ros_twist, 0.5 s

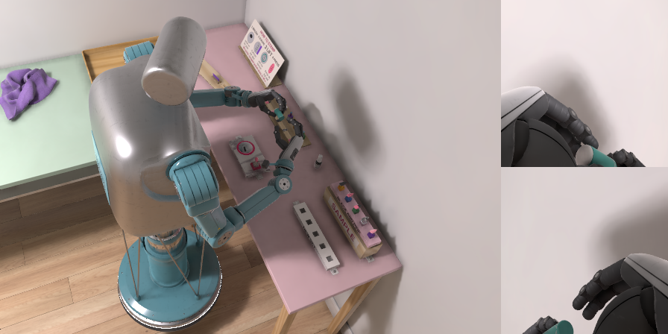R 475 48 1017, 6 100 3, 87 -7 50, 35, tips 15 22 124, 24 72 125, 7 72 125. L 480 113 1020, 6 -100 3, -87 -6 -49, 15, tips 15 -32 124, 22 -62 125, 4 -61 125. Base. Camera -157 -846 2213, 30 51 -80, 91 -40 9

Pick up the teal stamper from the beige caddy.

right_twist: {linear: {x: 0.008, y: 0.030, z: 0.006}, angular: {x: -0.04, y: -0.02, z: 0.00}}
right_gripper: {position: 0.035}
right_thumb: {thumb_x: 0.000, thumb_y: 0.000, thumb_z: 0.000}
right_index: {index_x: 0.000, index_y: 0.000, index_z: 0.000}
right_middle: {middle_x: 0.000, middle_y: 0.000, middle_z: 0.000}
left_twist: {linear: {x: 0.000, y: 0.000, z: 0.000}, angular: {x: 0.00, y: 0.00, z: 0.00}}
left_gripper: {position: 0.000}
left_thumb: {thumb_x: 0.000, thumb_y: 0.000, thumb_z: 0.000}
left_index: {index_x: 0.000, index_y: 0.000, index_z: 0.000}
left_middle: {middle_x: 0.000, middle_y: 0.000, middle_z: 0.000}
cmd_vel: {linear: {x: 0.000, y: 0.000}, angular: {z: 0.000}}
